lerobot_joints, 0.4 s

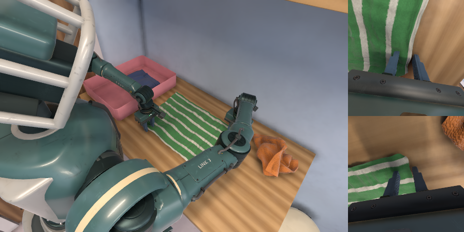R joints 77 11 -86 31 -96 79 21, 633 -172 777, 0 3 -100, 0 -100 -3, 29. L joints 78 42 -102 116 -108 76 -13, 377 144 773, 2 1 -100, -100 1 -2, 31. Torso joints 336. Base. Camera 29 -351 1475, 50 47 -72, 70 -72 2
{"right_j1.pos": 76.9, "right_j2.pos": 10.5, "right_j3.pos": -86.5, "right_j4.pos": 31.4, "right_j5.pos": -96.3, "right_j6.pos": 78.9, "right_j7.pos": 21.0, "right_grip.pos": 27, "left_j1.pos": 78.3, "left_j2.pos": 41.8, "left_j3.pos": -101.8, "left_j4.pos": 115.7, "left_j5.pos": -108.2, "left_j6.pos": 76.5, "left_j7.pos": -13.1, "left_grip.pos": 28, "t1.pos": 335.9, "forward.pos": 0.0, "left.pos": 0.0, "turn_left.pos": 0.0}

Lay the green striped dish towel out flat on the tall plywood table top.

{"right_j1.pos": 76.3, "right_j2.pos": 9.8, "right_j3.pos": -86.5, "right_j4.pos": 29.9, "right_j5.pos": -96.3, "right_j6.pos": 78.3, "right_j7.pos": 20.3, "right_grip.pos": 27, "left_j1.pos": 77.9, "left_j2.pos": 41.7, "left_j3.pos": -102.0, "left_j4.pos": 115.3, "left_j5.pos": -108.5, "left_j6.pos": 76.1, "left_j7.pos": -13.3, "left_grip.pos": 28, "t1.pos": 335.8, "forward.pos": 0.0, "left.pos": -0.2, "turn_left.pos": 0.0}
